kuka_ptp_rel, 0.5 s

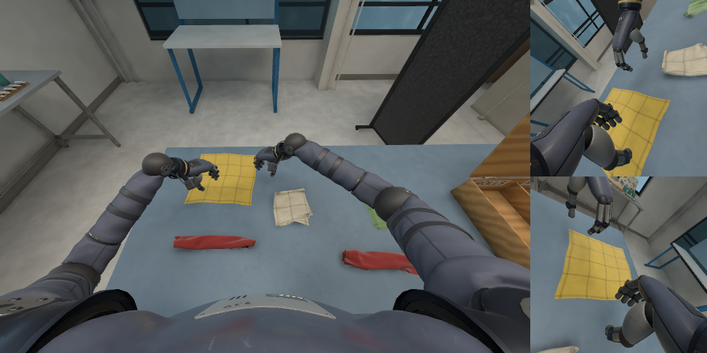R joints 50 20 -63 81 55 -56 -5, 576 -2 128, 0 -1 -100, 58 82 -1, 49, tips 15 15 124, 21 79 125, 4 79 125, -13 79 122, -28 81 109. L joints 15 38 -20 109 -132 70 172, 504 218 146, 0 0 -100, -81 59 0, 48, tips 15 -15 124, 21 -79 125, 4 -79 125, -13 -79 122, -27 -81 109. Torso joints 834. Base. Head 0 54. Camera 123 0 716, 58 0 -81, 0 -100 0

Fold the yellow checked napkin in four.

R: PTP_REL {A1 -1.81, A2 -7.24, A3 0.86, A4 -2.56, A5 -20.70, A6 -3.72, A7 27.21}
R: GRIP(49.0)
L: PTP_REL {A1 0.70, A2 -11.36, A3 11.63, A4 -11.18, A5 -13.05, A6 1.77, A7 -0.04}
L: GRIP(48.5)
SET_torso({t1 -1.3})
